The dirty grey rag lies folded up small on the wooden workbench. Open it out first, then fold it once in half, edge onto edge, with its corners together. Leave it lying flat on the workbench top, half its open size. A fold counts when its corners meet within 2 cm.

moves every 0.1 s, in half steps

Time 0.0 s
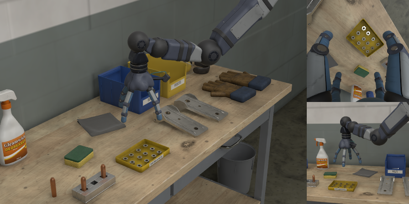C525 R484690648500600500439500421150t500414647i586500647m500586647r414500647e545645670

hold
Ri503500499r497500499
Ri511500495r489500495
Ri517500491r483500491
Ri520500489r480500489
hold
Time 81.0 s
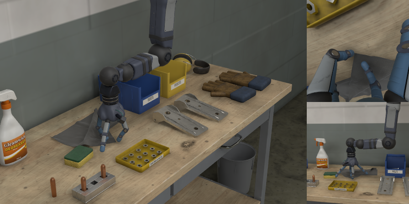C525 R457729667500600500403500524031t500476647i614500629m500524646r387500631e503663716

R500510500
R500504500
hold
R500504500
Rm501501501
hold
Rm501502501r498500498
R498502501t500504500m501498501
R494502502t500505500m500497501
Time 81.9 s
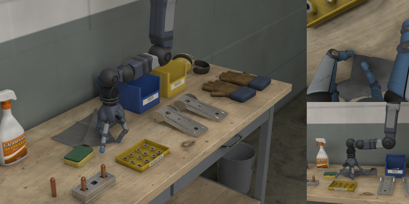C525 R457729667500600500403500524028t500478647i614500629m500522646r388500631e503663716

R492504503m500496501
R491504504t500505500m500496501
R491504504t500505500m501496501
R491504504m501497501
R493504505t500505500m501497501
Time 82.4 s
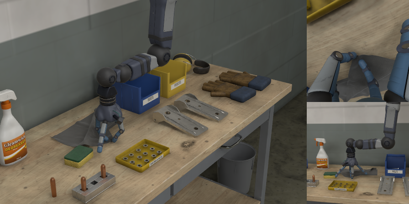C525 R455729667500600500403500524013t500485646i614500629m500513646r388500632e502663715

R495504503t500505500m501497501
R497504502m500497501
Rt500505500m500496501
Rt500505500m500496501
Rm501496500
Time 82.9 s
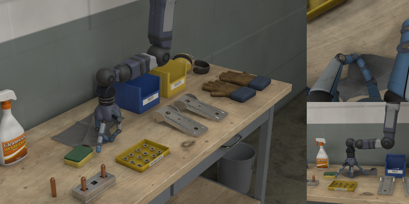C525 R454729667500600500403500524000t500491647i614500629m499507646r388500632e501663715

R502504503t500505500m500496500
Rt500506500m501500500
Rt500504499m501499499
Rt500507496i499500501m501491496r498500498
Rt500510493i495500504m500484491r501500501
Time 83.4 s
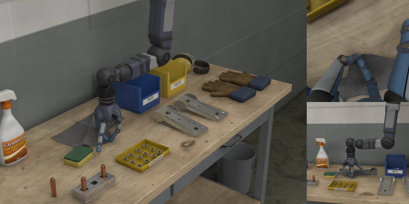C525 R454729667500600500403500524000t500492648i614500629m500508647r388500632e502663715

R500504503t500513492i494500505m500480489r505500504
R500498503i494500505r507500505
R500492503i494500505r507500505
R497482502i494500505r507500505
R491476501i493500505r507500504
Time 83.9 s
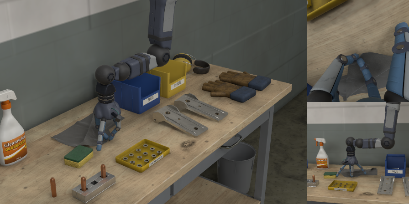C525 R453727668500600500403500524000t500492648i605500637m499507647r397500638e501663715

R487476502i493500504r507500504
R487478502i493500504r506500503
R491486501i493500504r506500503
R497496500500498500500i493500504r506500503
R500500500i493500504r506500503
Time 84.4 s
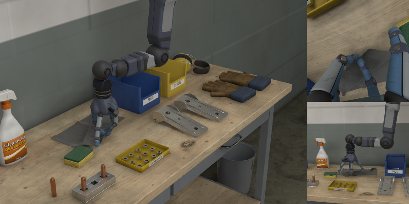C525 R451723668500600500403500524000t500492648i595500643m499507647r407500643e500663714

hold
R496498501i496500501r503500501
R482484506500498500500
R465468510498496501500i498500500
R448456513498494501500
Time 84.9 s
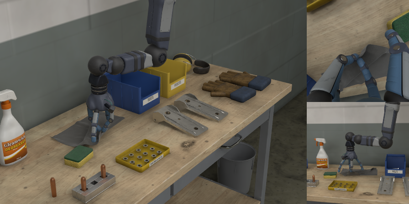C525 R446718670500600499402500522000t500492648i589500645m499507647r411500645e498663713

R434452515500492503500
R424456518500488503500
R421466517501486502500
R418484512501486502500
R414502507501484502500
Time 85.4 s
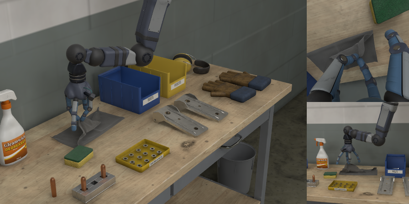C525 R425710674499600499400499510000t500492648i589500645m499507647r411500645e485660707

R415518505502484499500
R417528501502486499500
R427544498502488499500
R438554495502490499500
R454550494500492500500
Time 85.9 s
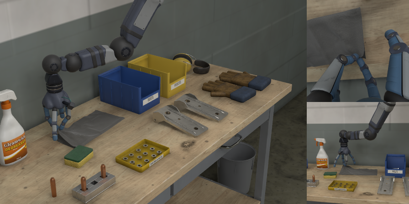C525 R405720674501600500400501498000t500492648i589500645m499507647r411500645e467652701

R471540494
R488524497498498501500
hold
hold
hold
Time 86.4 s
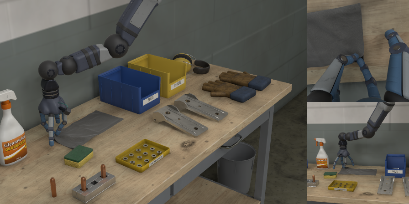C525 R402725673500600500400500496000t500492648i589500645m499507647r411500645e462649700

hold
R492512503
R485524506
R486518505
hold
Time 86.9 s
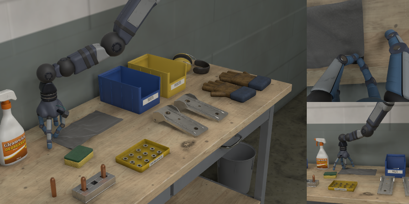C525 R400728674500600500400500496000t500492648i589500645m499507647r411500645e459647699

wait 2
Rt500512493i503500499m501484490r497500499
Rt500503496i512500494m501494495r489500495
Rt500494499i520500489m501506499r480500488
Rt500490499i518500489m501511500r482500488
Rt500489500i513500491m501513501r485500489
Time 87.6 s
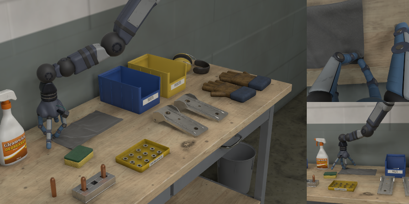C525 R400728674500600500400500496011t500485646i608500635m500513646r393500635e459647699

Rt500494500i508500493m500509501r491500493
Rm500503500
hold
Rr499500499
hold
Rt500504499i499500501m500494498r501500501
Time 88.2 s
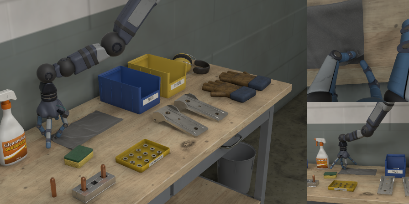C525 R400728674500600500400500496020t500482646i614500629m500518646r386500629e459647699

Rt500507497i496500504m500490495r506500505
Rt500508497i494500505m500488495
Rt500504498i494500505m500493497r506500505
Rt500495503i503500497m500508504r496500496
Rt500493503
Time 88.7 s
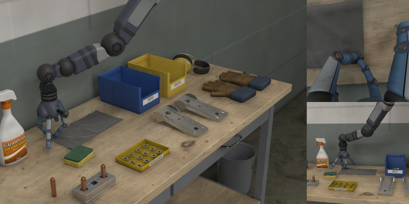C525 R400728674500600500400500496009t500486645i610500633m500511644r390500633e459647699

Rr494500495
hold
hold
R500480500
R500462500
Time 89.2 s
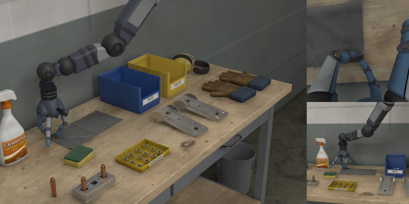C525 R400725674500600499400500496020t500482646i614500629m500518647r385500629e460647700

R500456500
R504454499502500499500
R530452491
R553454484
R543472489
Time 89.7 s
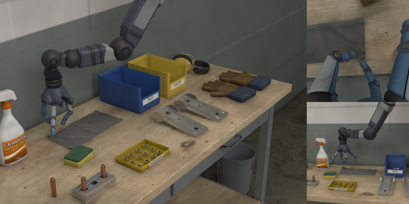C525 R407713672500600500400500496020t500482646i614500629m500518647r385500629e466651701

hold
hold
hold
R488514501
R475530503
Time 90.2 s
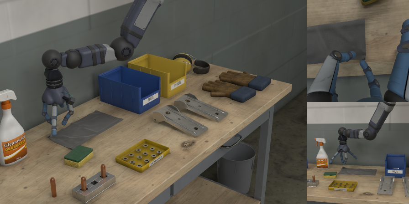C525 R406715672501600500400501496020t500482646i614500629m500518647r385500629e467652700

R468536503
R468536503
R468536503
R471534504
R482530503
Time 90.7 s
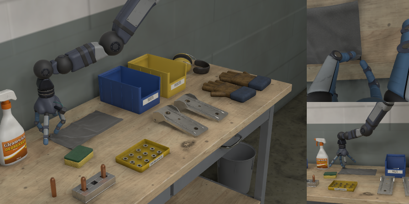C525 R398724673501600500400501496020t500482646i614500629m500518647r385500629e458645698

R490524500
R487518499
R476510500
R472506503
R474506501
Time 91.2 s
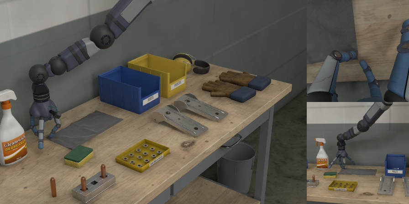C525 R393728673501600500400501496020t500482646i614500629m500518647r385500629e450638696

R478508501
R487504502e450432484
Re475466493
R504504502
hold
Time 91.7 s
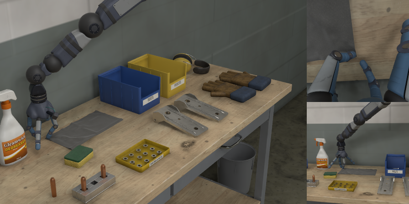C525 R391729673500600500400500496019t500482646i614500629m500518647r385500629e441627693

hold
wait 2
R499490498e531544512
R503476498e555574522
R513468501e554564520
R509464499
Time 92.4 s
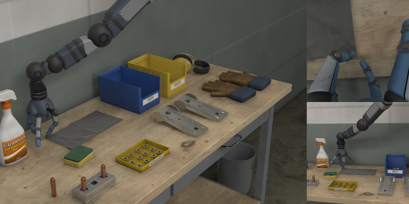C525 R392725673500600500400500496020t500482646i614500629m500518647r385500629e449638696

R509466499
R512468499
R520470498
R531474495
R541476492
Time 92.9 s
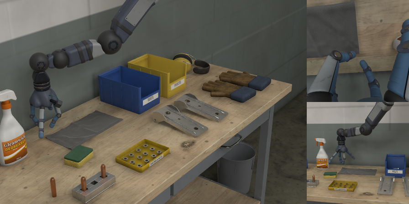C525 R396716672500600500400500496020t500482646i614500629m500518647r385500629e457645698

R546476492
R541478492
R525488497
R509496499
hold
